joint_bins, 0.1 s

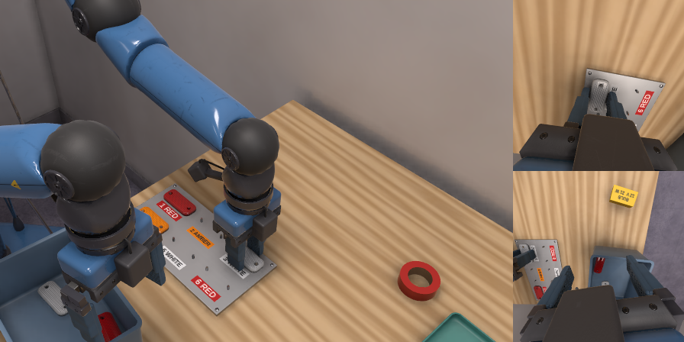R joints -9 33 81 0 -110 9, 624 -132 149, 7 1 -100, 0 -100 -1, 94. L joints -12 40 46 0 -85 1, 643 100 19, 1 1 -100, -18 -98 -1, 33. Torso joints 694. Camera 945 -380 743, -38 62 -69, 83 56 5

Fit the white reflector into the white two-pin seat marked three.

128 128 129 128 128 128 255 128 127 129 128 127 128 114 128
